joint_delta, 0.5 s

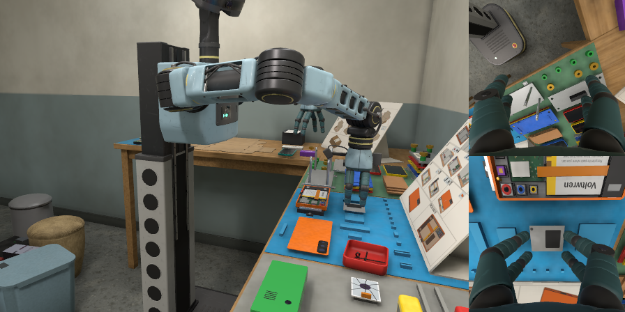R joints 98 20 -110 83 100 -74 -30, 507 -65 39, 0 0 -100, 0 100 0, 49, tips 19 -33 131, 19 32 131, -19 32 131, -19 -32 131. L joints 33 107 -26 130 106 -87 -89, 331 370 154, 0 0 -100, 50 87 0, 112, tips 19 66 131, 19 -66 131, -19 -66 131, -19 66 131. Torso joints 627. Base. Camera 467 -937 321, -32 92 -21, 94 33 1

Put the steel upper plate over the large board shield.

R498499499499499502499501t500500500i500500500m500500500r500500500 Li500500500m500500500r500500500 B500500500
